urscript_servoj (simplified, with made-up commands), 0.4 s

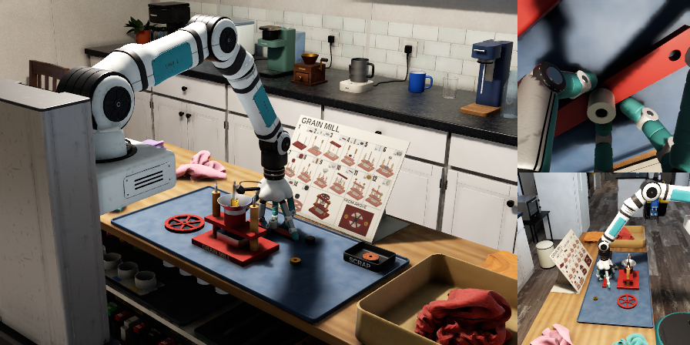R joints -3 71 74 0 35 6, 668 31 21, 0 0 -100, 100 -6 0, 33, tips 0 -24 147, 111 -36 131, 15 20 146, -15 20 147, -111 -36 131. Torso joints 880. Base. Camera -710 -1021 804, 73 59 -34, 63 -78 0
servoj([-0.0504, 1.2415, 1.2960, -0.0002, 0.6056, 0.1134])
rq_move(202)
set_thumb([0.000, -0.024, 0.147])
set_index([0.111, -0.036, 0.131])
set_middle([0.015, 0.020, 0.146])
set_ring([-0.015, 0.020, 0.147])
set_little([-0.111, -0.036, 0.131])
set_torso([0.880])
set_base([0.000, 0.000, 0.0000])

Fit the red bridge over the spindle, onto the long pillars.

servoj([-0.0501, 1.2447, 1.2943, 0.0008, 0.6031, 0.1126])
rq_move(234)
set_thumb([0.000, -0.013, 0.142])
set_index([0.109, -0.036, 0.132])
set_middle([0.010, 0.013, 0.144])
set_ring([-0.009, 0.013, 0.144])
set_little([-0.109, -0.035, 0.133])
